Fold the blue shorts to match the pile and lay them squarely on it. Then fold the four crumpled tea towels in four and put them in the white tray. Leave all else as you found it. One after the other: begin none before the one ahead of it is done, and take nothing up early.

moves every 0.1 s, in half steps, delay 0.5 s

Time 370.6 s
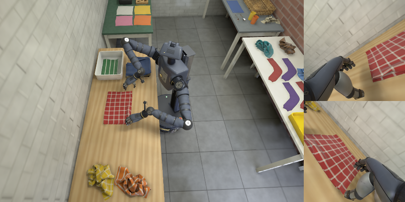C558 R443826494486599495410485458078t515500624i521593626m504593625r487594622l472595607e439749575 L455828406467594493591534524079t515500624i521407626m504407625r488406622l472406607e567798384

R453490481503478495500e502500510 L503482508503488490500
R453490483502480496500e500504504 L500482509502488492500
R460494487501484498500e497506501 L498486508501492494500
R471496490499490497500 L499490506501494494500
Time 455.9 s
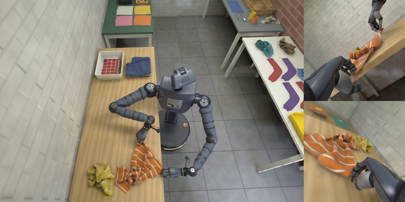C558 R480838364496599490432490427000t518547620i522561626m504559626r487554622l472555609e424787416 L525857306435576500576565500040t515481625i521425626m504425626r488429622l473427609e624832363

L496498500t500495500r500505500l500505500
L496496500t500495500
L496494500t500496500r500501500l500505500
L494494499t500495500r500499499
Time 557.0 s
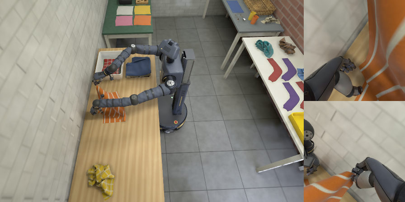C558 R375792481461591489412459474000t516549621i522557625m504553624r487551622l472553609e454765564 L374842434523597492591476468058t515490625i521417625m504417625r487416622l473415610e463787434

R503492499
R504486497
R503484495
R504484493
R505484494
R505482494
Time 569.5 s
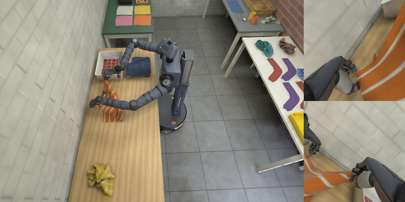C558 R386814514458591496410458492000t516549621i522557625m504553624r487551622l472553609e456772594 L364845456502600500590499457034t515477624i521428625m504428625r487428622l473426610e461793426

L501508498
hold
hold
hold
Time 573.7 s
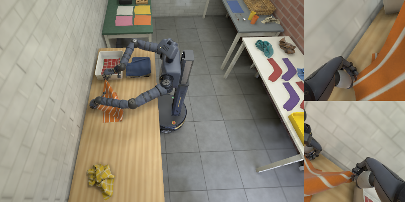C558 R386814514458591496410458492000t516549621i522557625m504553624r487551622l472553609e456772594 L362853458501600500590499457000t515450619i521444624m504445623r488446622l472444609e459796430

L500494500t500527505i500487501m499485502r500486500l500483500
L500490500t500526505i500485501
L504490497501500503500m500491501r500491500l500493499
L508492497t500506500l500497500
L510496494501500503500
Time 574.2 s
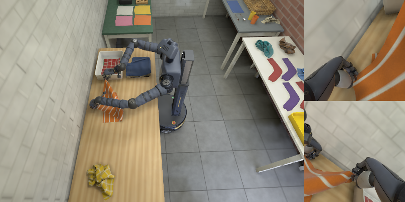C558 R386814514458591496410458492000t516549621i522557625m504553624r487551622l472553609e456772594 L362852458502600500590498457000t515456621i521442624m504441624r487439622l472437610e459795430

L509498496m500499500
L510500494501500503500
L509500496
L510500494
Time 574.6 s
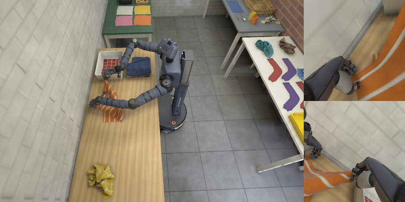C558 R386814514458591496410458492000t516549621i522557625m504553624r487551622l472553609e456772594 L363851458500600500590500457034t515477624i521428625m504429625r487428622l472426609e460795428

L509500496502500501500
L508500497
L505498498
L503498499
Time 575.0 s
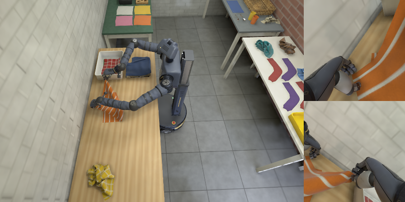C558 R386814514458591496410458492000t516549621i522557625m504553624r487551622l472553609e456772594 L364851457499600500590502457034t515477624i521428625m504428625r487428622l472426610e462795424

hold
hold
hold
L496500503
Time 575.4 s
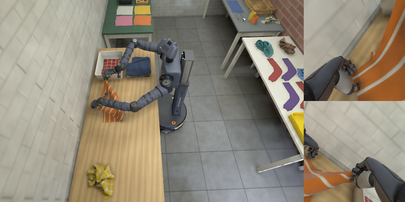C558 R386814514458591496410458492000t516549621i522557625m504553624r487551622l472553609e456772594 L366851456498600501590502457034t515477624i521428625m504428625r487428622l472426610e464795422

L494502504
L493502505499500502500
L490504506
L487504507
L487502507
L488502505
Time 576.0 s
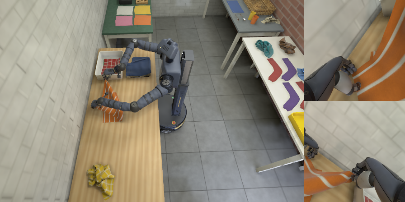C558 R386814514458591496410458492000t516549621i522557625m504553624r487551622l472553609e456772594 L365851456498600501590502457034t515477624i521428625m504428625r487428622l472426610e463795423

L492502503501500503500
hold
hold
hold
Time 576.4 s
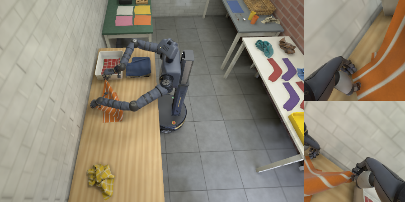C558 R386814514458591496410458492000t516549621i522557625m504553624r487551622l472553609e456772594 L363851457497600501590503457034t515477624i521428625m504428625r487428622l472426610e461796426

hold
hold
L500504500
L500506500
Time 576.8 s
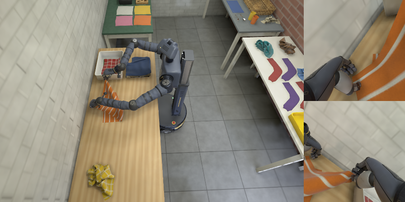C558 R386814514458591496410458492000t516549621i522557625m504553624r487551622l472553609e456772594 L362852458496600501590504457034t515477624i521428625m504428625r487428622l472426610e461796427

L499506502
L499508502
L500508500
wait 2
Lt501498500i500501500m500501500r500506500l500506500
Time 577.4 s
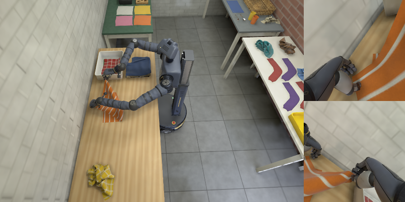C558 R386814514458591496410458492000t516549621i522557625m504553624r487551622l472553609e456772594 L362852458496600501590504457035t515478624i521428625m504428625r487428622l472426610e461797427

Lt501490498i500505499m500503499
L500506500t501497500i500502500m500501500l500504500
L500506500t501488498i500506499m500503499l500502500
Lt500502501i500499500m500499500r500501500
Lt501493499i500504500m500503500r500502500l500502500
Lt500504502i500499501m500501501r500498500l501498500
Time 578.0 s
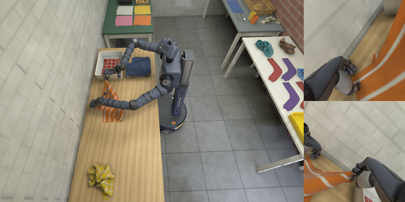C558 R386814514458591496410458492000t516549621i522557625m504553624r487551622l472553609e456772594 L362852458496600501590504457034t514478624i521429625m504429625r487431622l472429610e461797427

L501506498t501498500i500502500m500501500r500501500l501501500
Lt501491498i500505499m500503499r500502500l500503500
L501508498r500504500
Lt501491498i500505499m500503500
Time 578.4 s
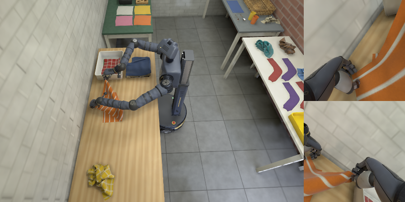C558 R386814514458591496410458492000t516549621i522557625m504553624r487551622l472553609e456772594 L362852458496600501590504457022t515469623i521433625m504431625r487435622l472433610e461797427

L500506500i500503499m500502500r500502500l500502500
L500506500t500499500i500502500r500502500
Lt500502501i500500501r500502500l500502500
L500508500t499504502r500502500
Lt499505502i500499501l500502500
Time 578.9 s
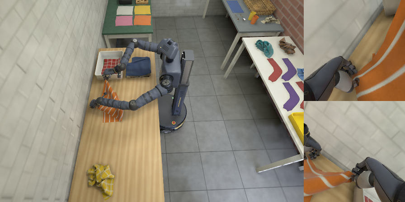C558 R386814514458591496410458492000t516549621i522557625m504553624r487551622l472553609e456772594 L362853458496600501590504457011t516462622i521438624m504434624r487437622l472435610e461797427

Lm500500501r500502500
L501510498l500502500
Lt500505501r500501500l500501500
Lt500507502i500498500r500498500l500498500
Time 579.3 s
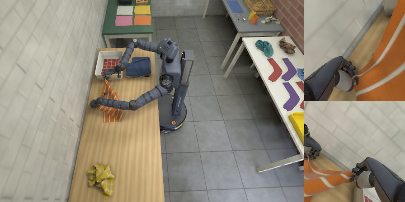C558 R386814514458591496410458492000t516549621i522557625m504553624r487551622l472553609e456772594 L361853458496600501590504457009t516461622i521439624m504436624r487439622l472437610e461797427

Lt500504502i501500500r500501500l500501500
Lt500500501i500502499m500502499
Lt501495499i500505499m500503499
L502510496t501494498i500506499m500503499
Lt501488496i500508498m500504499
Lt501487495i500508498m500504499r500501500l500501500
Lt502482492i499511496m500506498
Lt502482491i499512495m500505498r500502500l500502500
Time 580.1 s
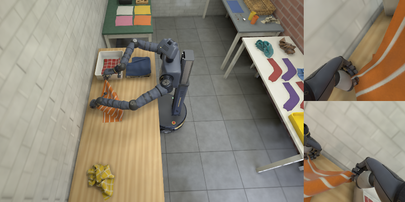C558 R386814514458591496410458492000t516549621i522557625m504553624r487551622l472553609e456772594 L361852458496600501590504457009t515461623i521439624m504437625r488442622l472440610e461797427

Lt503481491i499513495m500505499
Li499514495m500504499r500502500l500502500
Lt503481491
Lt503480490m500504498r500502500l500502500
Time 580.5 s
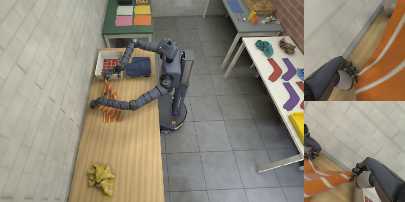C558 R386814514458591496410458492000t516549621i522557625m504553624r487551622l472553609e456772594 L361853458496600502590504457000t516456621i521443624m504442623r488443622l472441610e461797427

Li499515495
L498510499t503479490
Li499516494r500501500
Lm501504499l500501500
Lt503478489r500501500
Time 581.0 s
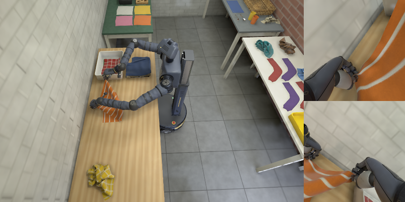C558 R386814514458591496410458492000t516549621i522557625m504553624r487551622l472553609e456772594 L362853458496600502590504457000t515455621i521442625m504444623r488446622l472444610e461797427

hold
L499510497i500516494m500505498
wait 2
Lr500501500
R501498498500502500500 L503502499500500500500l501501500
R505490494500506500500 L505490498501498503500
R512482490500510500500 L509468496504496509500i499517493
R517474488500512500500 L513444496507494513500t503478489
R520470492501512503500 L517432493506496514500
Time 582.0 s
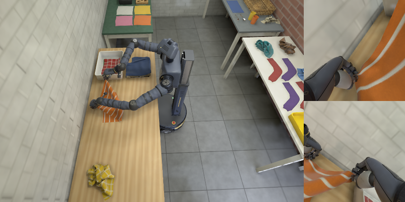C558 R386814514458591496410458492000t516549621i522557625m504553624r487551622l472553609e456772594 L361852458496600502590505457000t515455622i520443625m504445624r488447622l472445610e461797427

R520470496501510503500 L517432493506498514500
R519476503502508501500 L518434491505500512500
R519478503500508500500 L517436488506500510500e526476466
R519478503499508502500 L518436487506500510500t504478489i501518493
